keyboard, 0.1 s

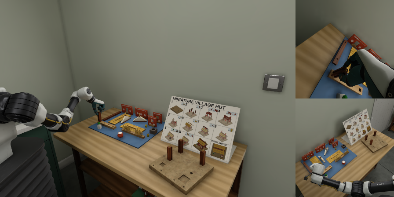R -405 566 1316, 0 100 -1, 60 0 80, 6, tips 15 31 124, 15 61 125, 6 43 71, -10 40 62, -21 39 56. Base. Camera 665, -2 33 94, 100 5 0

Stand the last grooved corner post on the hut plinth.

> x6 middle 0 0 -2 ring 0 0 -1 little 0 1 -1
